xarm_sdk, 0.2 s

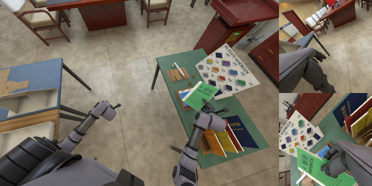R 615 -306 211, 79 51 -34, 19 -73 -65, 0, tips 15 36 124, 21 53 125, 5 51 125, -11 48 121, -28 48 108. L 290 339 75, 6 -1 -100, -31 -95 -1, 96, tips 15 12 123, 26 -105 124, 5 -106 125, -16 -106 122, -40 -102 103. Base. Camera 212 25 878, 35 17 -92, 43 -90 0
right.set_servo_cartesian([614.8, -306.5, 210.9, -117.6, -42.4, -38.0])
right.set_gripper_position(3)
right.move_thumb(15.2, 36.3, 123.7)
right.move_index(20.9, 52.7, 124.8)
right.move_middle(5.0, 50.5, 125.2)
right.move_ring(-10.9, 48.3, 121.2)
right.move_little(-28.2, 47.8, 108.3)
left.set_servo_cartesian([289.9, 338.8, 75.3, -179.6, -3.8, -18.2])
left.set_gripper_position(850)
left.move_thumb(15.0, 12.0, 123.1)
left.move_index(25.9, -105.4, 124.4)
left.move_middle(5.0, -106.2, 125.3)
left.move_ring(-16.1, -106.4, 121.7)
left.move_little(-39.7, -102.0, 103.2)
base.move(0.0, 0.0, 0.0)

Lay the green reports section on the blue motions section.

right.set_servo_cartesian([636.1, -305.5, 177.8, -105.6, -33.0, -53.9])
right.set_gripper_position(0)
right.move_thumb(20.9, 76.2, 100.4)
right.move_index(18.9, 30.9, 113.6)
right.move_middle(5.0, 38.2, 118.3)
right.move_ring(-10.1, 42.7, 118.4)
right.move_little(-28.8, 47.6, 108.3)
left.set_servo_cartesian([290.0, 338.8, 75.3, -179.7, -3.8, -18.2])
base.move(-0.1, 0.1, 0.0)
